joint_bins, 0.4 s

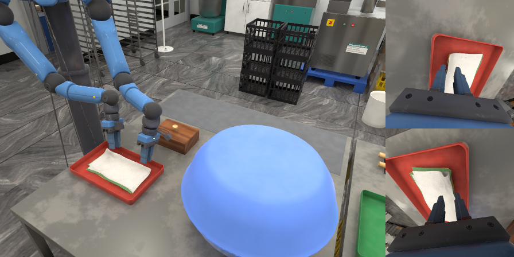R joints -52 31 64 -21 -83 7, 501 192 67, 40 -8 -91, -65 68 -34, 26. L joints 17 29 68 18 -88 -153, 636 319 67, 23 -24 -94, 64 -69 34, 22. Torso joints 770. Base. Camera 1522 272 846, -78 23 -58, 28 96 1

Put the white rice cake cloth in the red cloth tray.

135 129 165 145 95 114 109 122 137 152 114 90 142 109 128 128 128 128
